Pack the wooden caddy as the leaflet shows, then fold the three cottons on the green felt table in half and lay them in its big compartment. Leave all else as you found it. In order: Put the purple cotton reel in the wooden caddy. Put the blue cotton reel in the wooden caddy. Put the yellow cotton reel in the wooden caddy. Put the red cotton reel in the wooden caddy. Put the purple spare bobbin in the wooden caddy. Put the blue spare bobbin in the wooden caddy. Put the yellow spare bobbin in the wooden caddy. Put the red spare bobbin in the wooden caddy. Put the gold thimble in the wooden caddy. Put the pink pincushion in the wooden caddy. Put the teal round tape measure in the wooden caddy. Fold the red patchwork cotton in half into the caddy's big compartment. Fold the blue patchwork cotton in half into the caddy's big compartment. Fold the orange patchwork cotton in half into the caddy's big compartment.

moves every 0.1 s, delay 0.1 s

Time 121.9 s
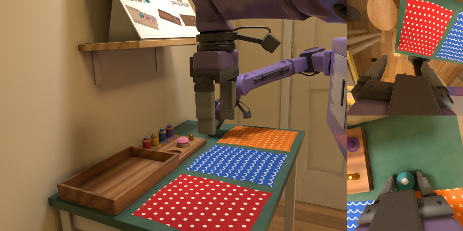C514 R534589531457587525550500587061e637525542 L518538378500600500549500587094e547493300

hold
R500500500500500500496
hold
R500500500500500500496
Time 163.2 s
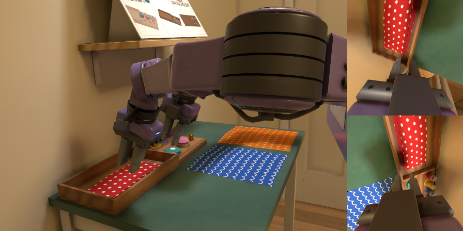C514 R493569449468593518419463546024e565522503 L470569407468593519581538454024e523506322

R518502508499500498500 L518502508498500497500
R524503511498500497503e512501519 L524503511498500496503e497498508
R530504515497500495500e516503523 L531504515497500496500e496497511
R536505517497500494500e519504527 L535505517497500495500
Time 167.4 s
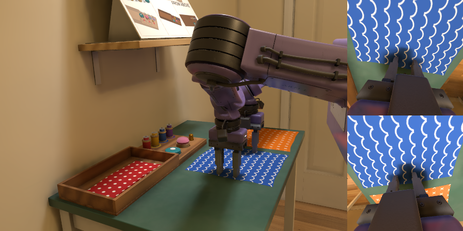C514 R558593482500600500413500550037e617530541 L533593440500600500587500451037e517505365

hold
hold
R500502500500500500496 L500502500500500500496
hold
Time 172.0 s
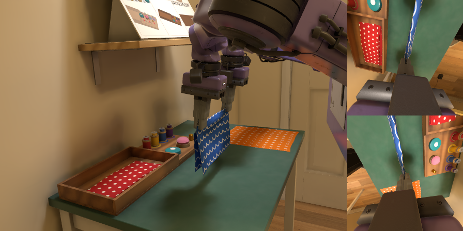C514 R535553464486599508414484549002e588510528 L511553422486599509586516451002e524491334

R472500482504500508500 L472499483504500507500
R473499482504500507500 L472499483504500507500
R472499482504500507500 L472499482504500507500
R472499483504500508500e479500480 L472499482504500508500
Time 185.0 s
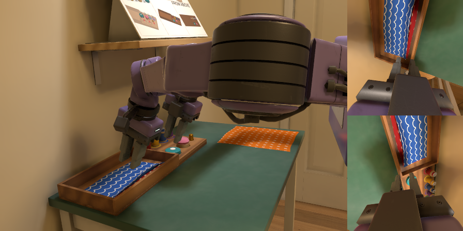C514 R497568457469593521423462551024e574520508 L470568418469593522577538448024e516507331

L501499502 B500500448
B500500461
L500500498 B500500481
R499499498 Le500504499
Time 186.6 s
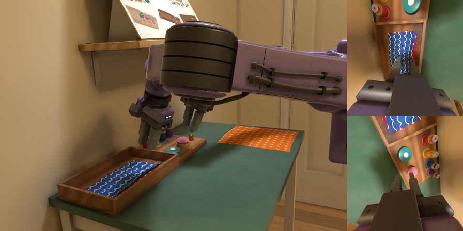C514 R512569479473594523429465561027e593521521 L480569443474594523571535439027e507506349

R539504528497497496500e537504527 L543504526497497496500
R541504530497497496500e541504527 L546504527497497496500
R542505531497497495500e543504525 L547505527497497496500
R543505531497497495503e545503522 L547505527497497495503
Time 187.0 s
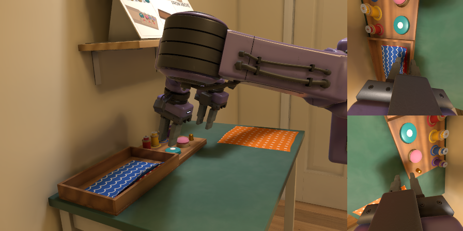C514 R526571490477595519425470559027e607523531 L496571453478596519575529441027e507502361

R543505531497497495500e547504519 L547505527497497495500
R543504531496497495500e548503516 L547504528497497495500
R543504531496497495500e548505512 L547504528497497496500
R543504531497497495503 L547504528497497496503
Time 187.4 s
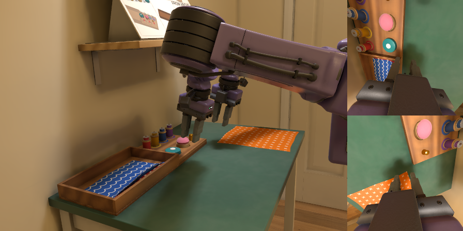C514 R541572501482597514421477557030e625524538 L513572463483597514579523443030e509499377

R543505531497497495500 L547504527497498496500e514497542
R542505531497497495500 L547505527497498495500e516501541
R542505531497497495500 L546504527497497495500e518503540
R542504531497497495500 L546504528497497496500e521502540
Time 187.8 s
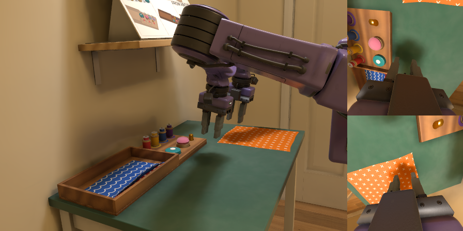C514 R556574513487599509418484555033e643525540 L530574474487599510582516445033e515498392

R543504531497497495500 L547504528497497496500e523503539
R543504531497497495503 L547504528498497496503e525505538
R541504530497497496500 L545504526498497496500e526506535
R539504528497498496500 L543505525498497496500e526508532
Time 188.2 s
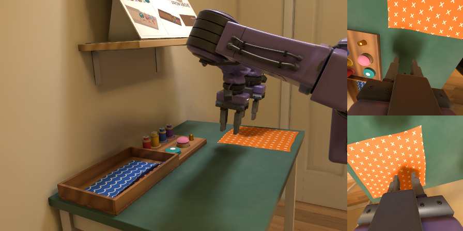C514 R572576525492600505415491552036e660524537 L546576485492600505585509448036e524500407

R535506525497498496500 L539506522498498496500
R530509521498498496500 L533509519498498496500
R523515516498499497500 L525514514498499497500
R517519511499499497500 L518519510499499497500
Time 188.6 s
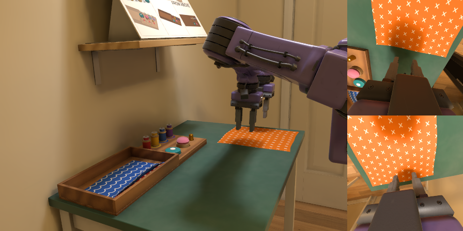C514 R584578534496600502413496549036e670524534 L560578493497600502587504450036e532503417

R513520507499500498500 L513520507499500498500
R510518505499500498500 L509518505
R507514503 L507514504500500499500
R505510502500500499500 L505510503500500499500
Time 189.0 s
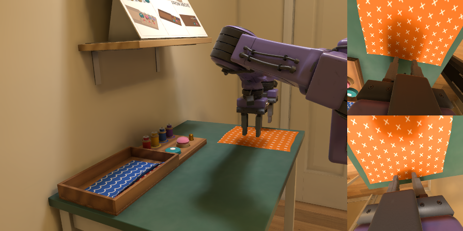C514 R589585537499600500413499549036e673524533 L565585496499600500587501450036e535508421

R503506501 Le500508502
L501503500
hold
R500500500
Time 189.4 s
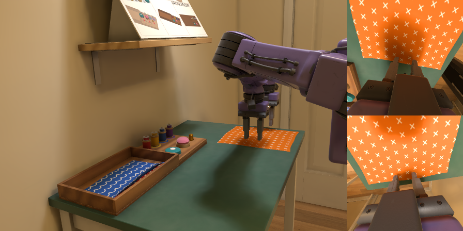C514 R590588538500600500413500549036e673524533 L566587496500600500587500450036e535510421

L500500500
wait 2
R500503500 L500503500
R500506500 L500506500
R500508500 L500508500
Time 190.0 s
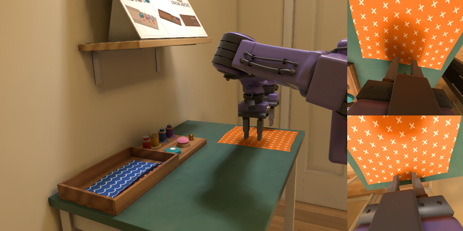C514 R590589538500600500413500549036e673524533 L566588496500600500587500450036e535510421

R500509501 L500509500
R500509501 L500509500
R500508501 L500508500
R499506500 L500506500
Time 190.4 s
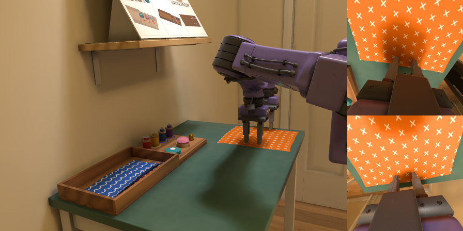C514 R590592538500600500413500549036e673525533 L566592496500600500587500450036e536512422

R500505500 L501505500
R500504500 L501504500
L500503500
hold
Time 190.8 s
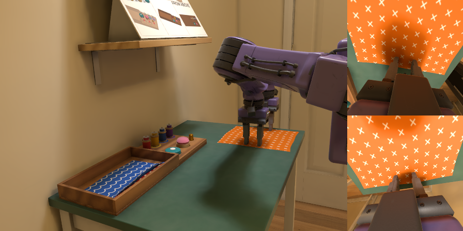C514 R590593538500600500413500549036e672525533 L566593497500600500587500450036e536512422

L500502500
R500503500500500500497 L500502500500500500497
hold
hold
hold
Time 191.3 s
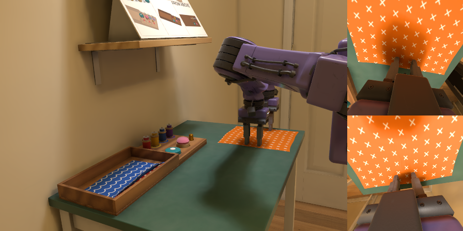C514 R590593538500600500413500549033e672525533 L566593496500600501587500450033e536512422

R500502501500500500495 L499502500500500500495
hold
R499502501500500500496 L499502500500500500496
hold
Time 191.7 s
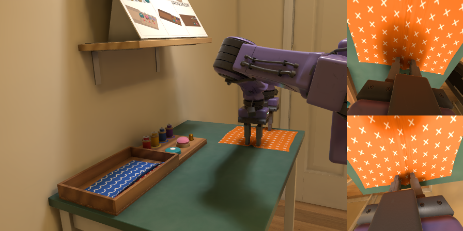C514 R590593538500600500413500549025e672525533 L566593496500600501587500450025e536512422

R500502500500500500495 L500502500500500500495
hold
R500502500500500500496 L499502500500500500496
hold
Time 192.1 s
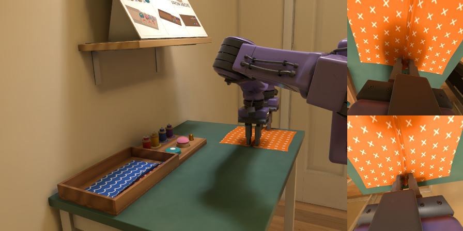C514 R590593538500600500413500549017e672525533 L566593496500600501587500450017e536512422

R500502501500500500496 L499502500500500500496
hold
R500502500500500500493 L500502500500500500493
R500502500500500500493 L500502500500500500494
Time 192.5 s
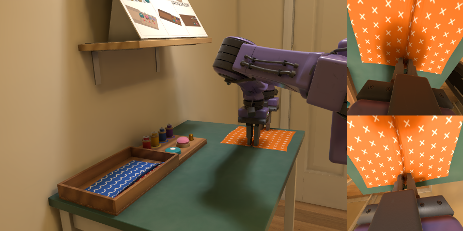C514 R590593538500600500413500549003e672525533 L566593496500600501587500450003e536512422

R500502500500500500495 L500502500500500500495
hold
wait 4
R499499500 L500498500
R500494500 L500494500
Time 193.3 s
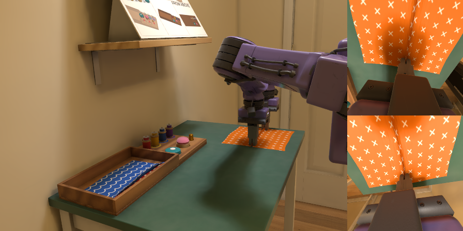C514 R590593538500600500413500549002e672525533 L566593496500600501587500450002e536512422

R500488500 L499488501
R500483500 L499483500
R500480500 L500480500e499492498
R500478500 L500478500e499492498
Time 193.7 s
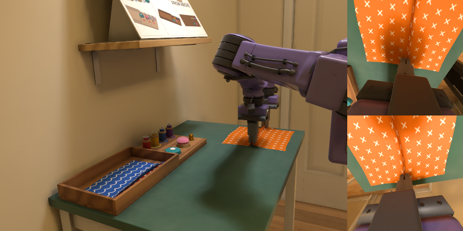C514 R590589538500600500413499549002e673524533 L566589497500600501587500450002e536509421

R500475500 L499475500
R500473499 L498472500
R499469499 L498469499
R499466498 L499466498
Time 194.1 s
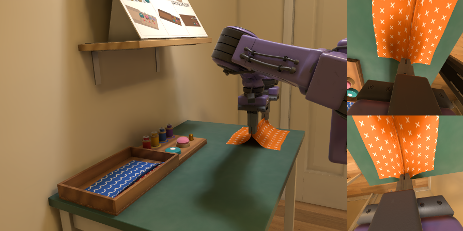C514 R590579538499600500413499549002e674523532 L565579497500600501587500450002e535504420

R498463498 L498464498e500484495
R496462497 L496462497e499484493
R489464493500500500500 L489464492500500501500e494483489
R482468487501500501500 L483468487501500502500e489481483
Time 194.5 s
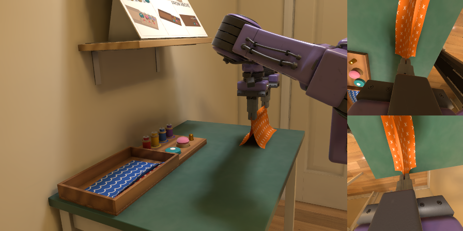C514 R589566537499600500413499549002e671522534 L564566496500600501587500450002e535498417

R475473481502500503500 L475473481501500503500e483482477
R470477476502500504500 L470477477502500504500
R468481474502500504500 L467481473502500504500
R468485472502500504500e467497509 L468485471502500504500
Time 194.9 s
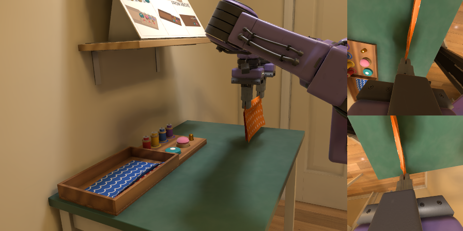C514 R580556530496600502413495549002e662520537 L556556489496600504587505450002e528491407

R469491469502500504500e467500508 L468491469501500504500
R469495467503500504500 L469496467501500504500
R469498465503500504500 L469498466502500504500e478496463
R469499465502500504500 L470499465502500504500e479499461
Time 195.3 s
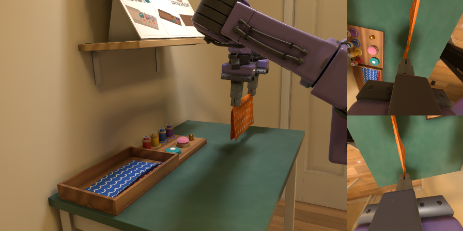C514 R568553519491599505413490549002e649519539 L544553477491599506586511451002e520488393

R470500465502500505500 L470499465502500504500e481500460
R470500465502500505500 L469500465502500504500e485500460
R470499465502500505500 L470499465502500504500e486502459
R470499465502500504500 L470499465501500504500
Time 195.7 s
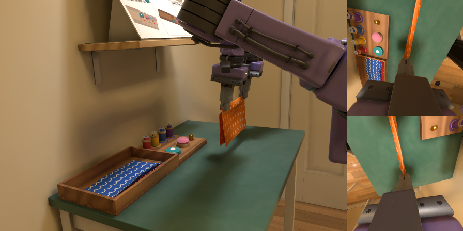C514 R557553506486599508414484549002e635518539 L533552464486599509586517451002e514488378

R470499465502500504500 L470499465501500504500
R470500465502500504500e458496491 L469500465502500504500
R470499465502500505500e459497489 L470500465502500504500
R470499465502500504500e459497487 L470499465502500504500
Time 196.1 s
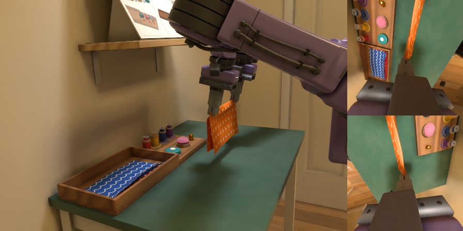C514 R547552493482598511415479548002e620516536 L522552451481598512585522451002e511490361

R470499465503500504500e459494484 L470499465502499504500
R470499465503500504500e460495482 L469499465502499504500
R470499465502499505500e462497480 L469500465502500504500
R470499465502499505500e464495478 L470499465502500504500
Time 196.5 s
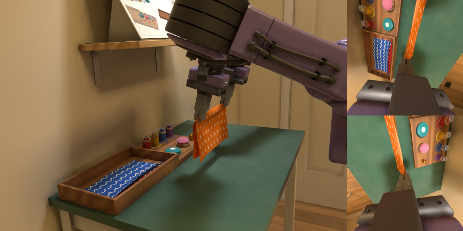C514 R536552479477596514416473548002e605514529 L512552438477596515584528453002e511495345

R470499465502500505500e465495476 L470499465502500504500
R470499465502500505500e465496473 L470499465502500505500
R469499465502500504500e467497472 L470499465502500504500
R469499466502500504500e469496470 L470499465502499504500
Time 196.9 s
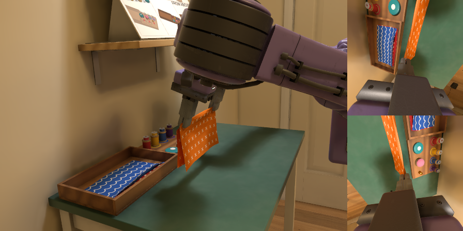C514 R525552466472594516418467547002e592512519 L501552425472594518582533453002e515503329

R470499466503500505500e470498468 L470499466502499504500
R470499467503500505500e473499468 L470499467502500505500
R469499471503500506500e476501469 L469499471502500505500
R468499477503500507500e480502472 L468499477503500506500
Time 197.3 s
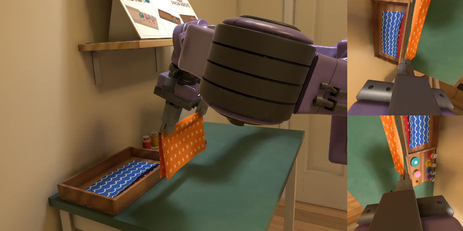C514 R514552453467592520420462546002e582511507 L490551412467592520580539454002e521511317

R467499489505499509500e485505478 L466500488505500509500
R465499499506499511500e490507485 L466500499506500511500
R465500506507499513500e493510490 L465500505507500513500
R465500509507500513500e494508491 L466499508507500513500
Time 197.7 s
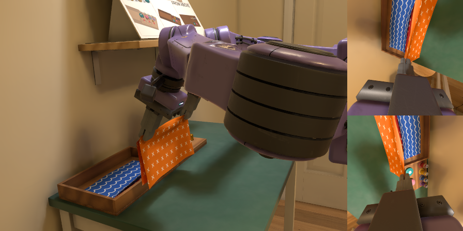C514 R502551449457587525424450543002e578513500 L478551407457587525575550457002e524515313

R467500509507500513500e494508491 L467500508508500512500
R467499509507500512500e495506491 L468499509508500512500
R468501512507500511500e497507494 L469501511507500510500
R469502515506500509500e497506494 L470502514505500509500
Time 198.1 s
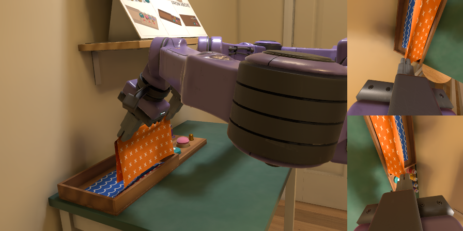C514 R489551451444577532433436538002e576516496 L465552410445577532567564462002e523516313

R470504518505500507500e497507494 L470504517505500508500
R471504519504500507500e497509495 L471504518504500507500
R472505518503499506500 L473504518504500506500
R474505518503499506500 L475503517504500505500
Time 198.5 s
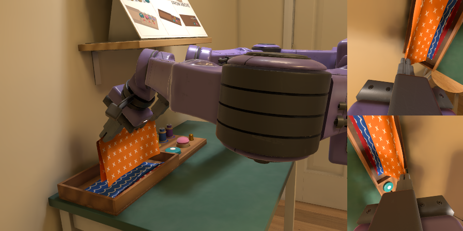C514 R478553457438569536440428534002e574519493 L454553415438570536560572465002e519515318

R476506517503500505500 L477505516503500505500
R477505516502500504500 L478506515503500504500
R479506514 L480507514
R481507513e497508492 L482507512
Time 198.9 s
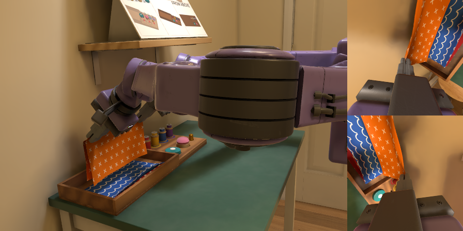C514 R469555462434565538444424532002e573520490 L445555420434565538556576468002e516514324

R484507512 L484506511
R486507511 L486506510
R487506509 L487506509
R488505508 L488505508
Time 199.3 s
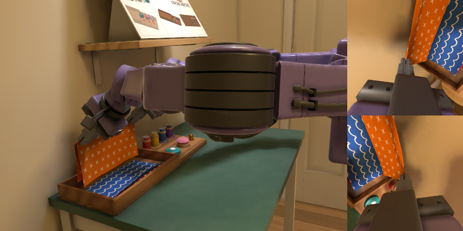C514 R463558466434565538444424532002e572522487 L439558424434564539556576468002e513513329

R489504507 L490505507
R491504506 L491504505
R493504505 L493504505
R494503504 L494503504e497503506
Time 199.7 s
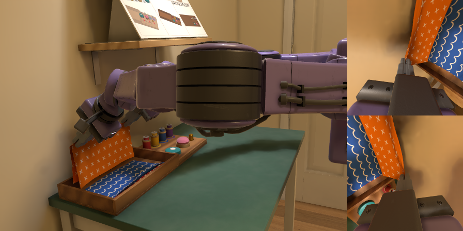C514 R459559468434565538444424532002e571522484 L435559426434564539556577468002e511513332

R495502503 L495502503e498503504
R497501502 L497501502e499502502
R498501501 L498500501e499501502
hold
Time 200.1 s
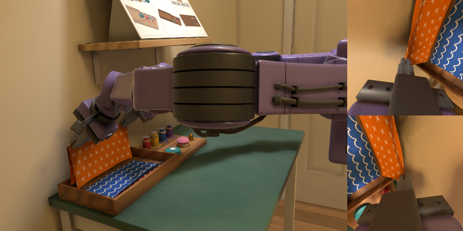C514 R457560469434565538444424532002e571523482 L433560427434564539556577468002e510514334

hold
hold
hold
hold
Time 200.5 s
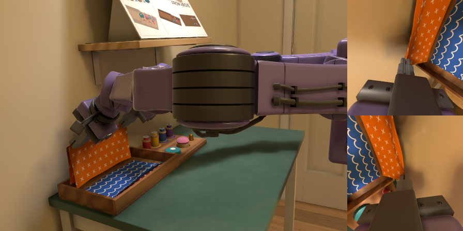C514 R457560469434565538444424532002e571523482 L433560427434564539556577468002e510514334

hold
R500501500 L500501500
R500503501 L500503500
R500505501 L499506500
R500507501 L500507501
R502507499 L502507499
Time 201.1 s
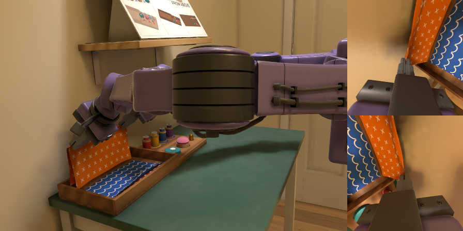C514 R457562469434565538444424532002e571524482 L433562427434564539556577468002e510514334

R504507497500500499500 L505507498499500499500
R507505495 L507506495
R510505494499500498500 L509505494499500498500
R511506494498500498500 L510505494499500498500
